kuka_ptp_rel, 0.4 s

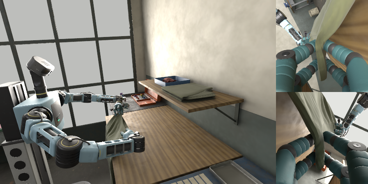R joints 70 53 -84 69 -21 77 57, 514 -170 104, -12 95 -28, -40 21 89, 0, tips 19 -8 132, 19 8 133, -19 1 130, -19 -13 131. L joints 65 47 -71 63 -32 86 61, 515 166 103, -21 -93 -30, 43 19 -88, 0, tips 19 5 132, 19 -8 132, -19 -8 133, -19 8 133. Torso joints 555. Base. Camera 402 -990 589, 24 94 -25, 96 -27 -8

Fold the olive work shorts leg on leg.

R: PTP_REL {A1 0.00, A2 -0.05, A3 0.00, A4 -0.08, A5 0.00, A6 0.03, A7 0.00}
L: PTP_REL {A1 0.01, A2 -0.05, A3 0.00, A4 -0.10, A5 -0.01, A6 0.04, A7 -0.01}
